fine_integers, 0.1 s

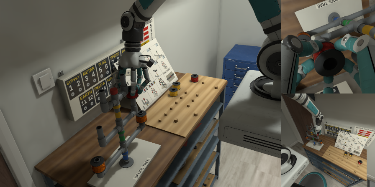R 534 93 299, -3 26 -96, 93 35 7, 43, tips 0 -28 147, 28 -10 146, 18 24 147, -17 25 146, -28 -9 146. Base. Camera 12 757 767, 51 -70 -50, -84 -54 -10
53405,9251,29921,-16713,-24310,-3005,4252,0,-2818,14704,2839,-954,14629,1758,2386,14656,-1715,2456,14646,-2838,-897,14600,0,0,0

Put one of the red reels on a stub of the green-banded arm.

53419,9239,29406,-16714,-24311,-3057,2791,0,-1523,14194,1432,-580,14031,825,1106,13999,-812,1111,13976,-1535,-344,14001,-1,0,-2
